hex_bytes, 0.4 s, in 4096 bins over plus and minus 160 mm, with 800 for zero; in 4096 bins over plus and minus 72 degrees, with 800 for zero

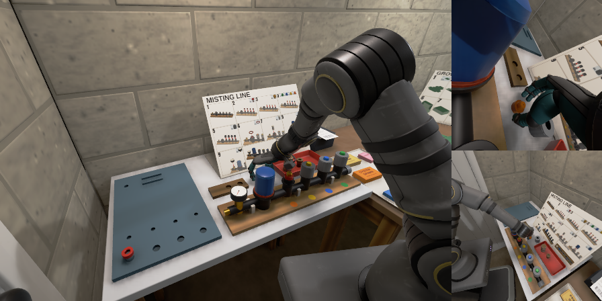R 109 437 562, 0 100 0, -88 0 48, 36, tips 13 15 104, 20 63 105, 5 64 105. Camera 1283, -1 50 87, 100 3 0

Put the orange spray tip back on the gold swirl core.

8017FD843800800800B327FF8438008007C78018007C07FB
